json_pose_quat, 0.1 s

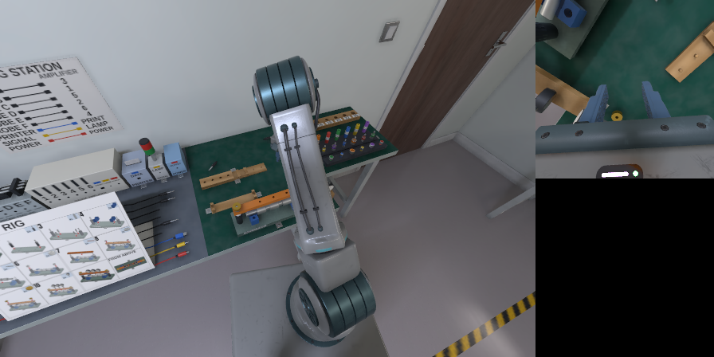R 591 -21 125, 0 0 -100, 54 84 -1, 46. Base. Head -9 52. Camera -2 139 772, 61 -9 -78, -15 -99 0
{"arm": {"position": [0.591, -0.021, 0.125], "rotation": [0.001, -0.282, -0.959, 0.003], "gripper": 0.046}, "base": [0.000, 0.000, 0.000], "head": [-0.149, 0.900]}

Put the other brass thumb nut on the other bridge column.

{"arm": {"position": [0.629, -0.061, 0.112], "rotation": [0.001, -0.072, -0.997, 0.003]}, "head": [-0.146, 0.900]}
